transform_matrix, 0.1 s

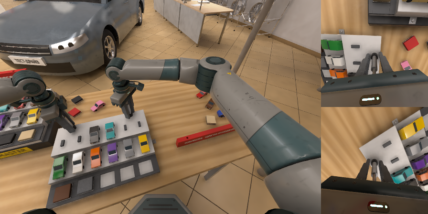R 549 165 84, 0 0 -100, -93 37 0, 35. L 466 435 84, 0 0 -100, 89 46 0, 35. Base. Head 0 48. Camera 134 4 599, 67 0 -75, 0 -100 0
right matrix: -0.371 -0.929 -0.002 0.549 -0.929 0.371 0.000 0.165 0.001 0.002 -1.000 0.084; gripper: 0.035
left matrix: -0.461 0.887 -0.003 0.466 0.887 0.461 -0.003 0.435 -0.001 -0.004 -1.000 0.084; gripper: 0.035
base: 0.000 0.000 0.000
head: 0.001 0.837

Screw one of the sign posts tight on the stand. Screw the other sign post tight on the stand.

right matrix: -0.366 -0.930 -0.003 0.549 -0.930 0.366 0.001 0.165 0.001 0.003 -1.000 0.084; gripper: 0.000
left matrix: -0.472 0.882 -0.004 0.466 0.882 0.472 -0.004 0.435 -0.001 -0.005 -1.000 0.084; gripper: 0.000
head: -0.002 0.837
